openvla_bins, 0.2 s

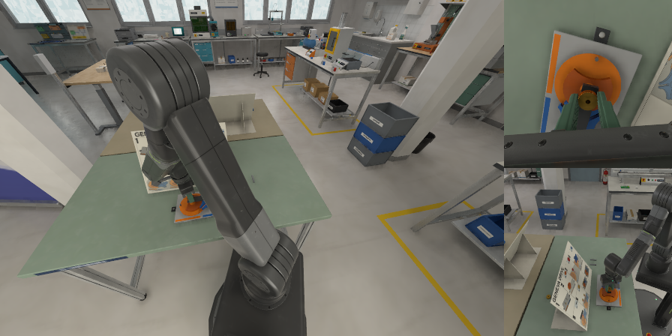R -269 126 732, 0 72 70, -52 -60 61, 26. Base. Camera 674, 0 -71 -70

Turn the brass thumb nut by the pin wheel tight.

128 129 129 128 190 188 0 128 128 128
